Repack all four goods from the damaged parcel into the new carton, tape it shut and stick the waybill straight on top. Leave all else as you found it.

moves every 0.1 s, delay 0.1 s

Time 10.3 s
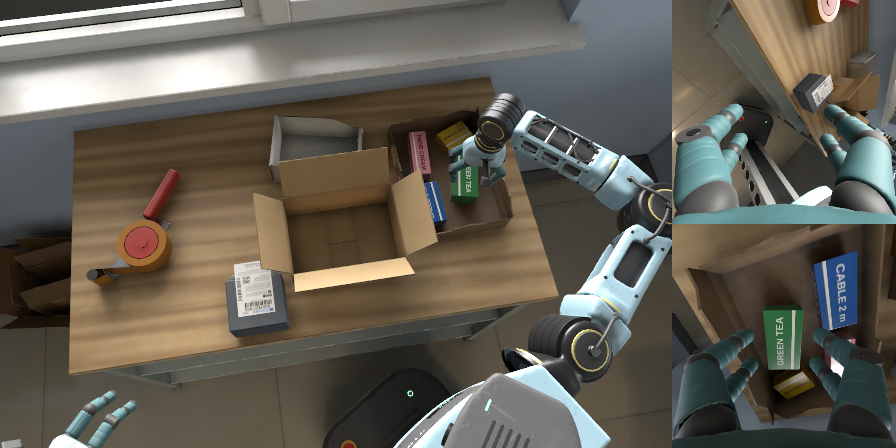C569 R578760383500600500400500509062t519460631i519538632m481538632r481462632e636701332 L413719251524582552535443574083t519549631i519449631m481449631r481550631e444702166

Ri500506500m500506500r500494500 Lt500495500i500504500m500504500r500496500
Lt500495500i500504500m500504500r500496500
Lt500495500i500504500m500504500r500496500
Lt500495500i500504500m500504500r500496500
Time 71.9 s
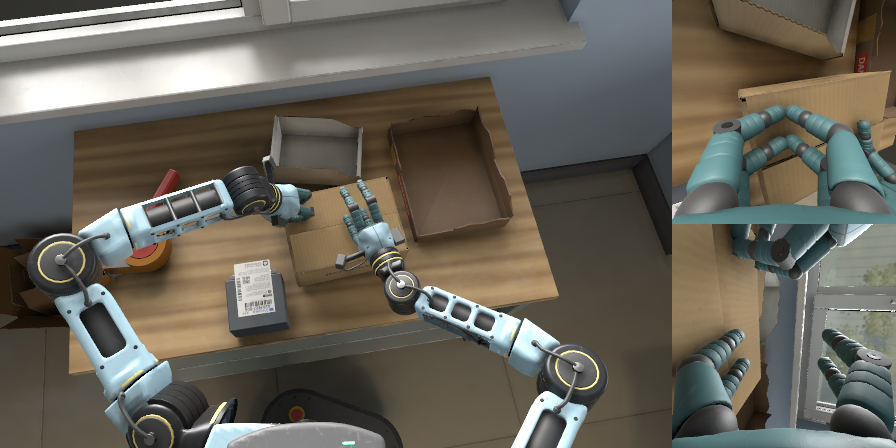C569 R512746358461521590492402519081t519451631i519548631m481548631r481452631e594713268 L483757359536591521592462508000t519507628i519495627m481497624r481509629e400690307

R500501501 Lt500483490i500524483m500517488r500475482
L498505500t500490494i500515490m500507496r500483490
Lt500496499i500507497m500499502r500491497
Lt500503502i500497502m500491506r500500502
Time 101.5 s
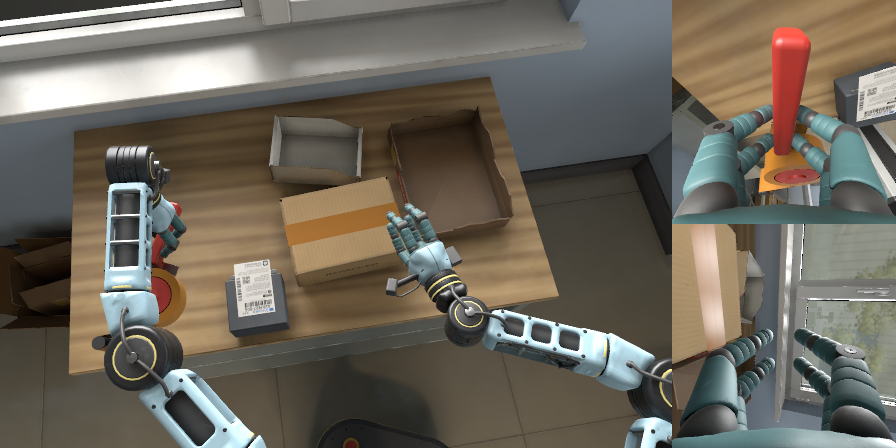C569 R532722340459521589491402519022t518481632i519519631m481519631r481481631e625700261 L416742336494596473598500478015t519515630i519484630m481483630r481514631e431698275

hold
B500506497
B501517491
L500499499498500500500 B503530484
B504541479
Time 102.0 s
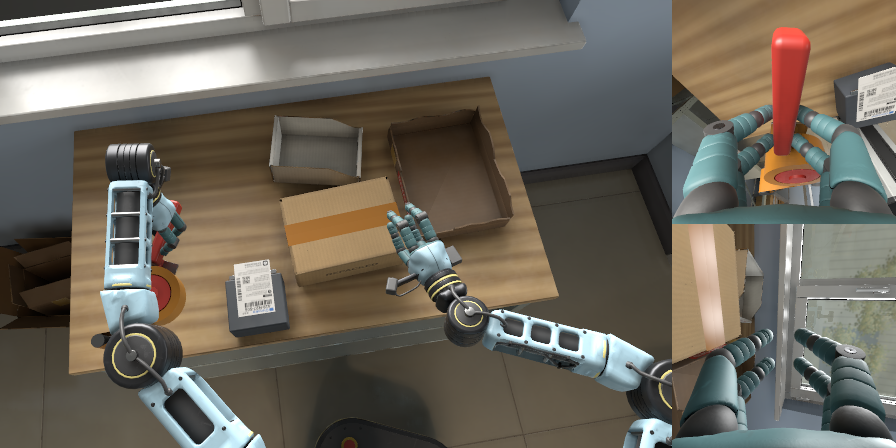C569 R531722341461521590492402519022t518481632i519519631m481519631r481481631e620700261 L415741339494596474597500477015t519515630i519484630m481483630r481514631e428698280

B505549475
L499499498 B505553472
L501497497 B506554471
B506552472
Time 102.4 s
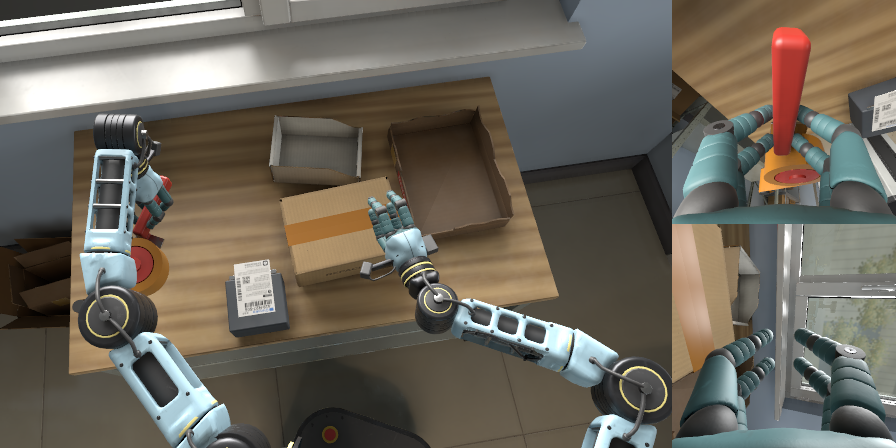C569 R521722349468521592493402520022t518481632i519519631m481519631r481481631e605700262 L406743356492596473595499469015t519516630i519484630m481483630r481514631e414698296

B505548475
B504541479
B503531484
B501518490
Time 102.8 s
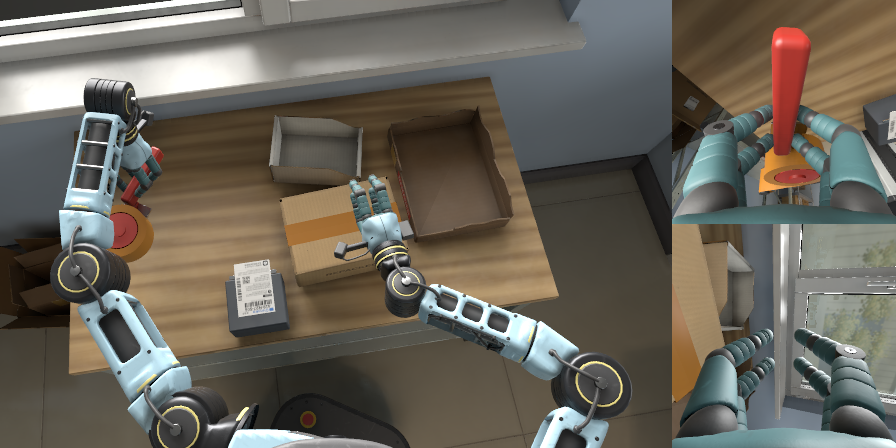C569 R515722356474521594494402520022t518481632i519519631m481519631r481481631e595700263 L400742370490596474593499463015t519515630i519484630m481483630r481514631e406697307

hold
hold
hold
Li499536478m499538476r499462472
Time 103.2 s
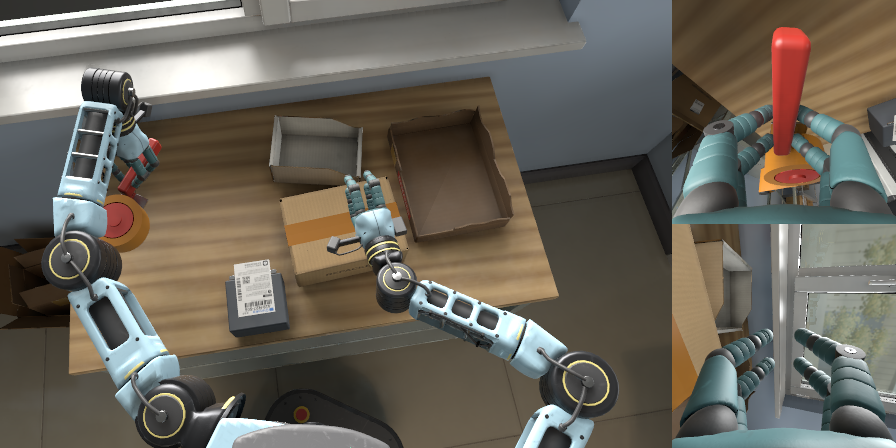C569 R514722356475521595495402520022t518481632i519519631m481519631r481481631e592700263 L399742373490596474592500462015t519515630i519484630m481483630r481514631e403697311

hold
hold
hold
hold
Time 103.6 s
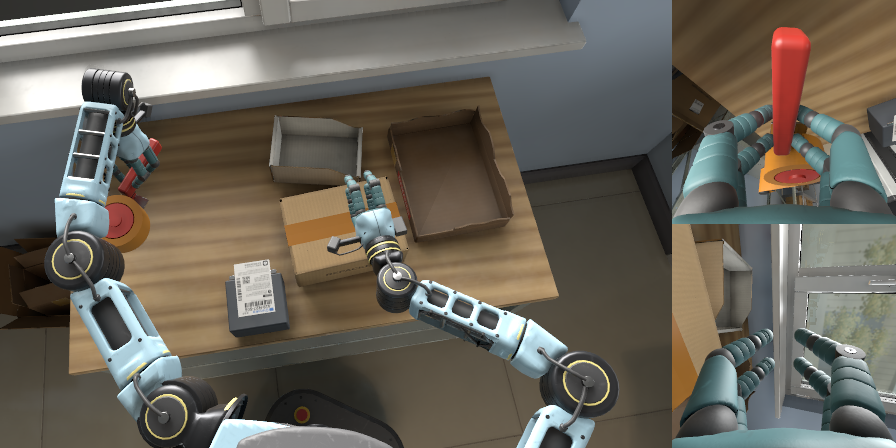C569 R513722357475521595495402520022t518481632i519519631m481519631r481481631e591700264 L398742374490596474592499462015t519515630i519484630m481483630r481514631e403698311

L502511498
L502526498
L502541498
L502548497
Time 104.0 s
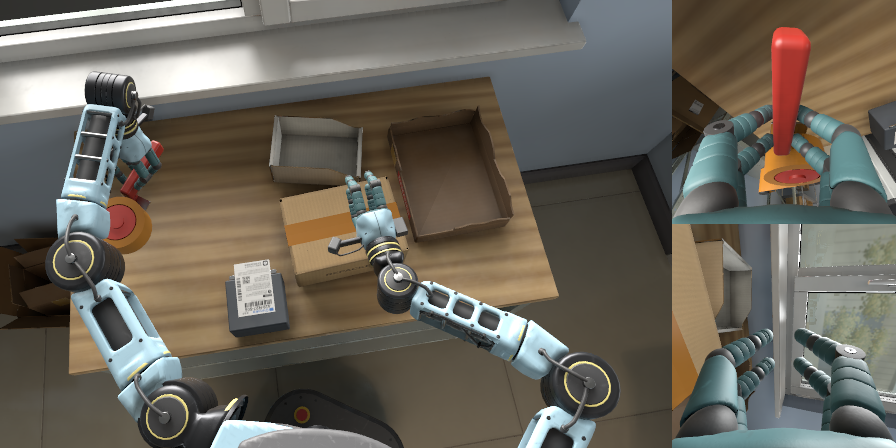C569 R513722357475521595495402520022t518481632i519519631m481519631r481481631e591700264 L399746373490596474592500462015t518515630i519484630m481483630r481514631e403699311

L502552497500500501500
L501552497
L501544497
L501534497
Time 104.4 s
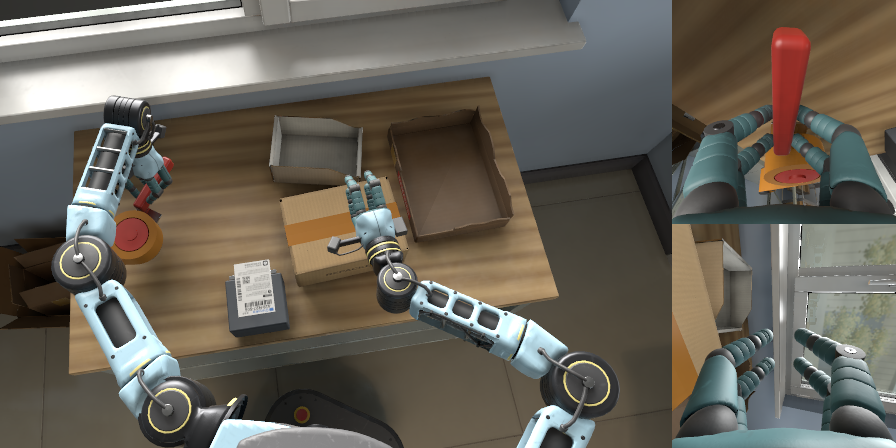C569 R513722357475521595495402520022t518481632i519519631m481519631r481481631e591700264 L399767373489596474592500461015t518515630i519484630m481483630r481514631e403706311

L501523498
L501515498
L501507498
hold
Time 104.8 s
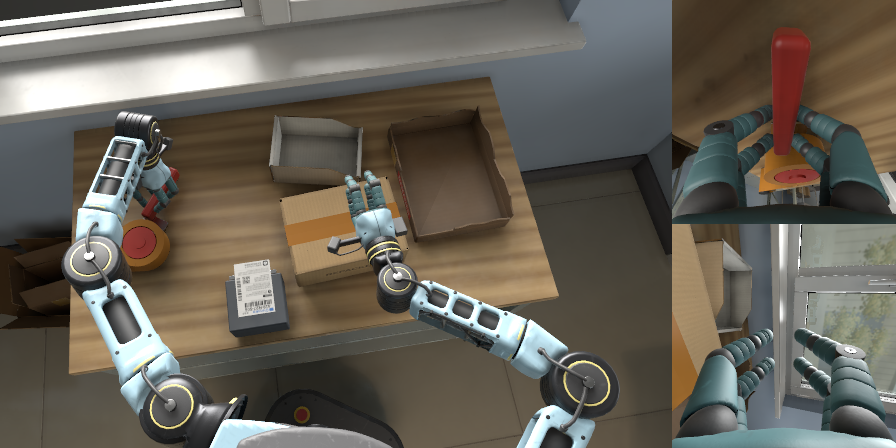C569 R513722357475521595495402520022t518481632i519519631m481519631r481481631e591700264 L399776373489596475592500461015t518515630i519484630m481483630r481514631e404709311

hold
hold
L500499498501500500500t500487495i499520492m499521491r499478489
Lt500501500i500501500m500499500r500499500
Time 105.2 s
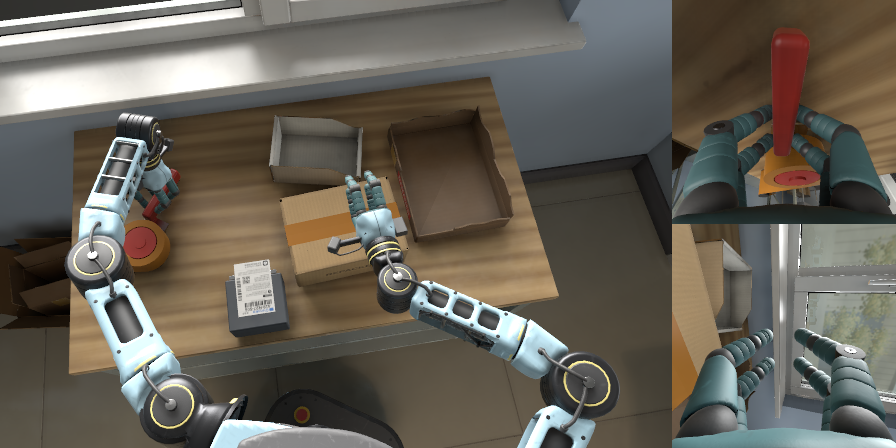C569 R513722357475521595495402520022t518481632i519519631m481519631r481481631e591700264 L399776373489596474592500461015t518516630i519484630m481483630r481514631e404709312

Lt500502500i500498500m500498500r500502500
Lt500504500i500496500m500497500r500504500
Lt500510500i500490500m500491500r500512500
Lt500511500i500489500m500489500r500512500
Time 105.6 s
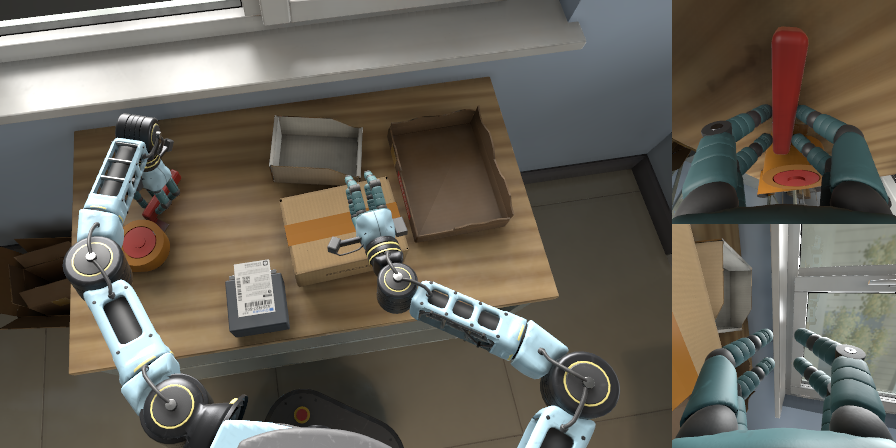C569 R513722357475521595495402520022t518481632i519519631m481519631r481481631e591700264 L399776373489596475592500461026t518521631i519479631m481478631r481519631e404709311

L501499498t500507500i500493500m500493500r500509500
Lm500498500
hold
hold
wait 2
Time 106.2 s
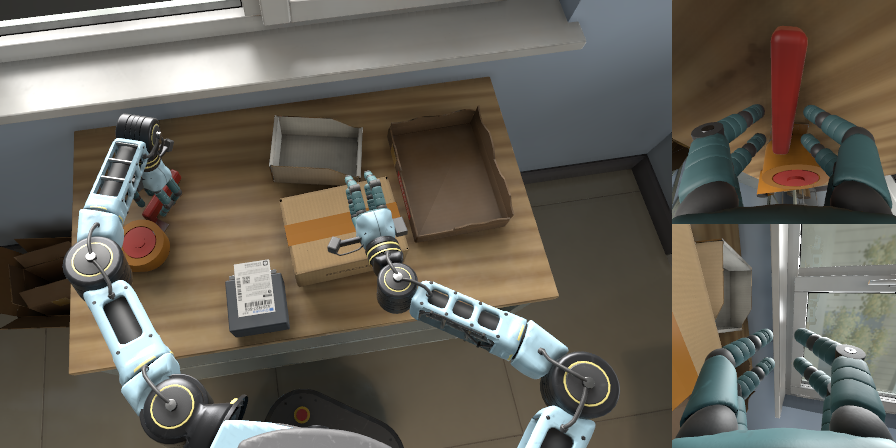C569 R513722357475521595495402520022t518481632i519519631m481519631r481481631e591700264 L399777373489596475592500461040t518528631i519472631m481472631r481528631e404709311

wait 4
L501491500
L502479502
L503466504
L503459504
L503452503
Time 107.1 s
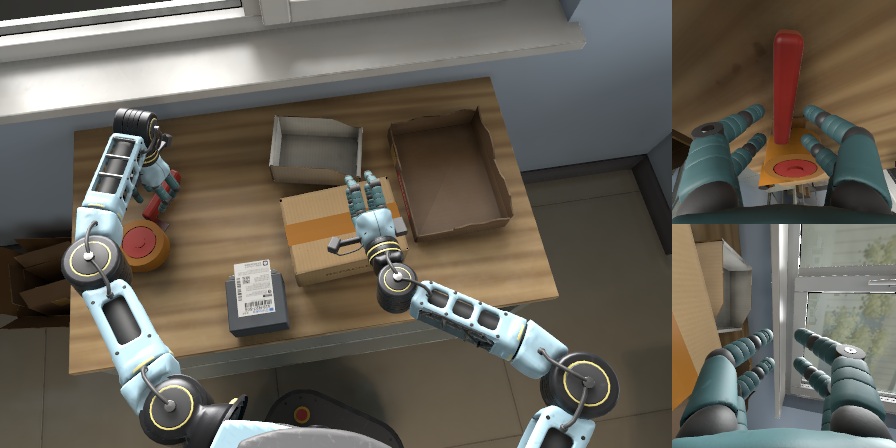C569 R513722357475521595495402520022t518481632i519519631m481519631r481481631e591700264 L400769374489596475592500461040t518528631i519472631m481472631r481528631e404706312

L502444501
L509440497501500500500t500490500i500510500m500510500r500495500
L521442491503500499500
L537451485505500498500t500496500i500505500m500505500r500495500
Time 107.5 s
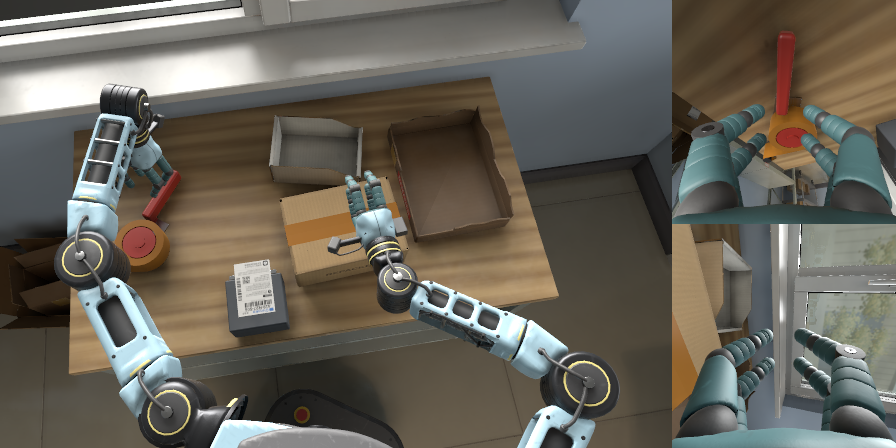C569 R513722357475521595495402520022t518481632i519519631m481519631r481481631e591700264 L401753375489596476592500461036t518526631i519473631m481473631r481527631e404701312

L553464480508500496500t500497500i500504500m500504500r500495500
L563474476510500495500r500495500
L569479474511500495500t501500500i500501500m500501500r500499500e487496487
L570480474511500494500t500495499i500508498m500508498r500493498
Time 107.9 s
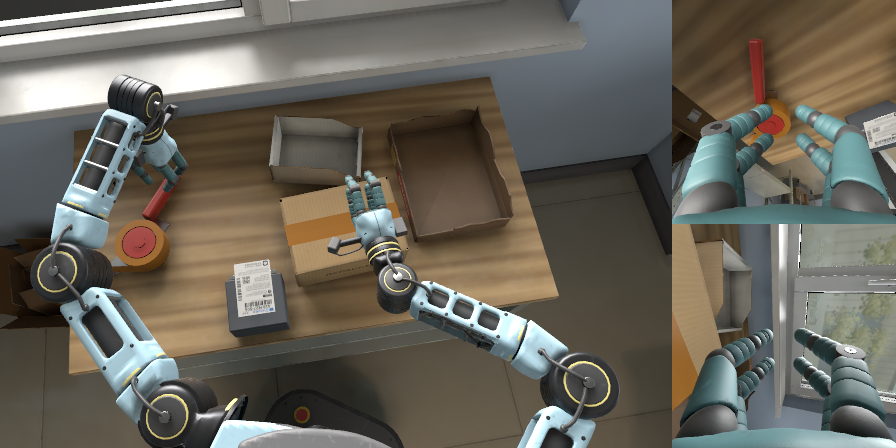C569 R513722357475521595495402520022t518481632i519519631m481519631r481481631e591700264 L417739370492599485592501461022t518519631i519481631m481481631r481521631e398699306

L571481474511500494500t500501500i500501500m500501500r500499500
L570481474511499494500t500496499i500506498m500507498r500493498
L570481474511499494500t500501501i500497501m500498501r500500501
L570481474510500493500r500501501
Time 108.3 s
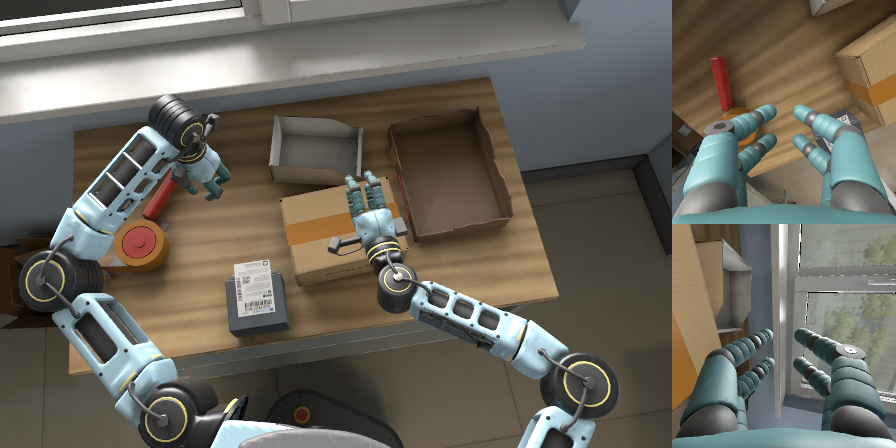C569 R513722357475521595495402520022t518481632i519519631m481519631r481481631e591700264 L441732362498600499592502461016t519517630i519485630m481484630r481517630e396697304

L571481474511500493500m500496501
L565483475510500494500e518489514
L556486479509500495500
L540490484506501496500
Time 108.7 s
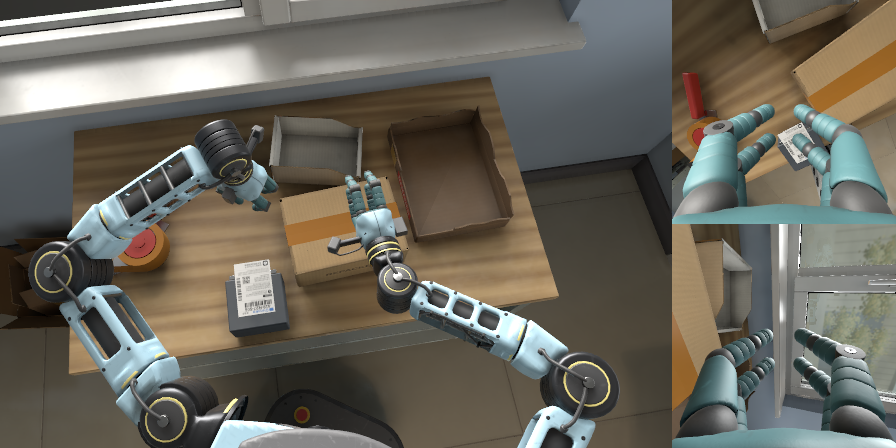C569 R513722357475521595495402520022t518481632i519519631m481519631r481481631e591700264 L467725353505599514592501462019t519518631i519482631m481482631r481518631e402693309

L522495490
hold
L502499498
hold
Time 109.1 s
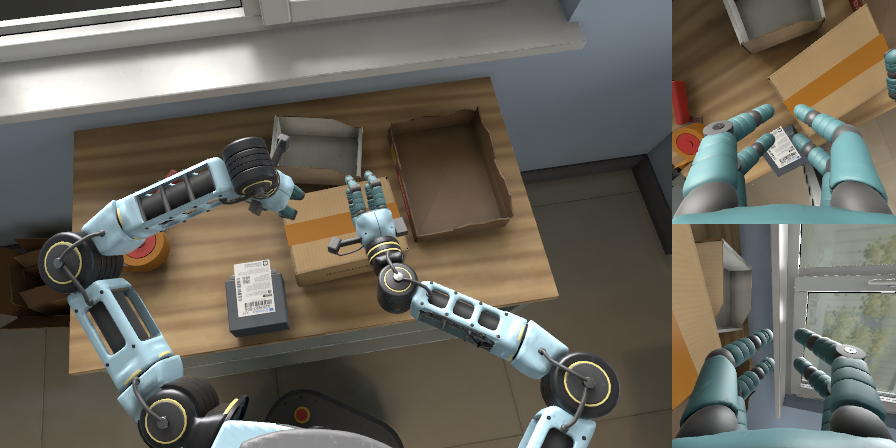C569 R513722357475521595495402520022t518481632i519519631m481519631r481481631e591700264 L475723350508598518592500461020t519518631i519482631m481482631r481518631e404693311

hold
B501499504
B503495517
B506490534
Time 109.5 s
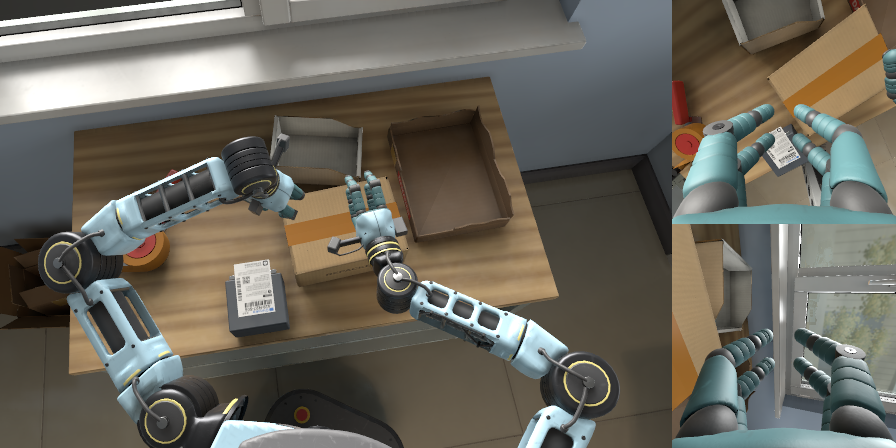C569 R513722357475521595495402520022t518481632i519519631m481519631r481481631e591700264 L475723350508598518592500461020t519518631i519482631m481482631r481518631e404693310

B510486550
B512483561
B513481566
B513482564
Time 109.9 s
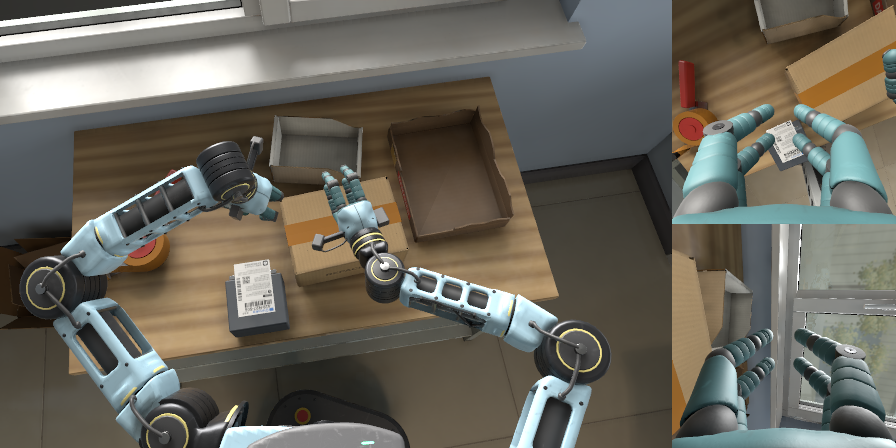C569 R501722360463521590492402519022t518481632i519519631m481519631r481481631e590700278 L463723348506598519597500474020t519518631i519482631m481482631r481518631e399693299

B512484557
B509487546
B506492530
B502497512
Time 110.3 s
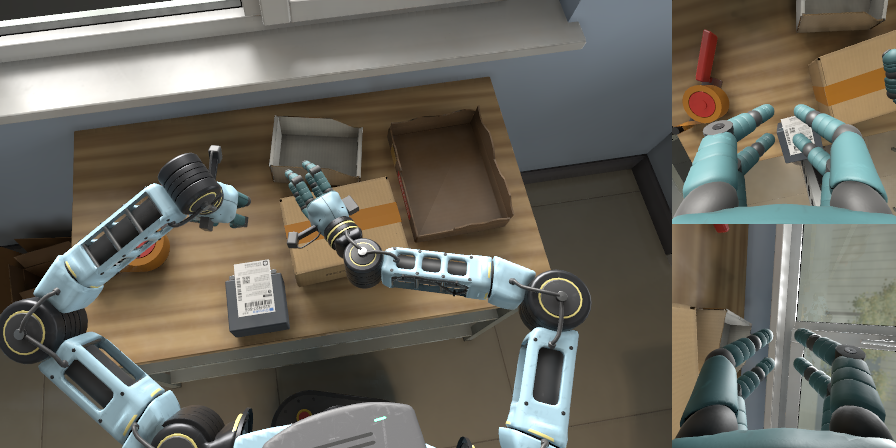C569 R483722362447521582489402518022t518481632i519519631m481519631r481481631e586700298 L449723343502598520600499492020t519518631i519482631m481482631r481518631e393693283

hold
hold
hold
hold
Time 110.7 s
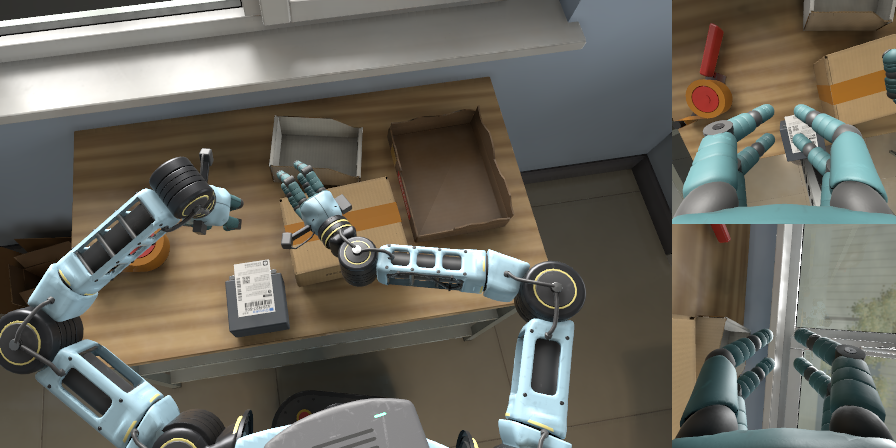C569 R482722361446521582489402518022t518481632i519519631m481519631r481481631e585700298 L448723342502598520600499493020t519518631i519482631m481482631r481518631e393693282

L501500499500500499500t500501500i500499500r500501500
L499502496500499495500m500499500
L496505492501498489500
L492510488501497481500
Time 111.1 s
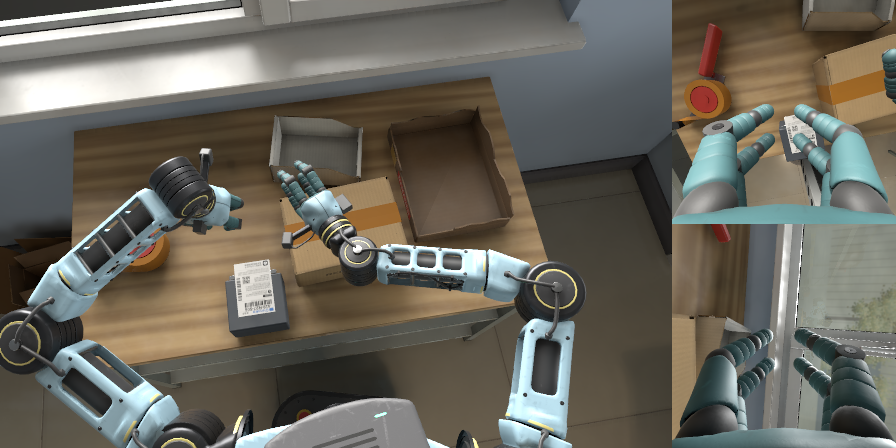C569 R482722361446521582489402518022t518481632i519519631m481519631r481481631e586700298 L448723342504598520600498493021t519518631i519481631m481482631r481519631e393693282

L489514485501496475500
L487516483501495470500
L486518482501495468500
L486518481501495466500
